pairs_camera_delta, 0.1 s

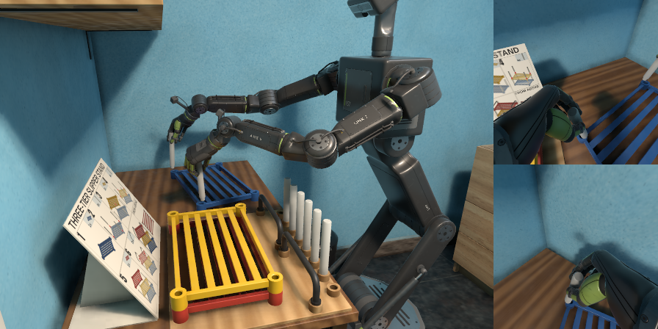R -337 -110 1536, -42 90 10, -46 -30 84, 15, tips 15 29 124, 22 57 126, 4 60 126, -13 52 121, -27 54 109. L -170 10 1220, -6 68 73, 98 -8 16, 14, tips 15 -29 124, 21 -57 125, 3 -60 126, -12 -52 122, -28 -54 109. Base. Camera 591, -2 -94 -34

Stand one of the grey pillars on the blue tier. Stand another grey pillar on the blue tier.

R: position x=+0 y=+0 z=+0 rotation rx=+0.0 ry=-0.1 rz=+0.0 grip=-15 thumb thumb_x=-1 thumb_y=+4 thumb_z=-1 index index_x=+0 index_y=+0 index_z=+0 middle middle_x=+1 middle_y=-6 middle_z=-2 ring ring_x=+0 ring_y=+0 ring_z=+0 little little_x=+0 little_y=+0 little_z=+0 | L: position x=-1 y=+0 z=+0 rotation rx=-0.5 ry=+0.1 rz=-0.1 grip=-14 thumb thumb_x=+0 thumb_y=-8 thumb_z=-2 index index_x=+0 index_y=+2 index_z=-1 middle middle_x=+1 middle_y=+6 middle_z=-3 little little_x=+0 little_y=+0 little_z=+0 | base forward=+0 left=+0 turn_left=+0.0
